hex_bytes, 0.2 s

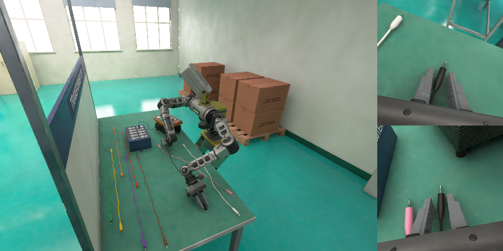R -180 843 1321, -35 64 68, 89 0 46, 24. L 97 843 706, 48 57 -67, -81 0 -58, 24. Base. Camera 858, 1 46 89, 100 -2 0

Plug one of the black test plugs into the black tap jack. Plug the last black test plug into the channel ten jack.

7F48037FA80380C804FF17FD7FE80A7FF80A7F9FFF800800800
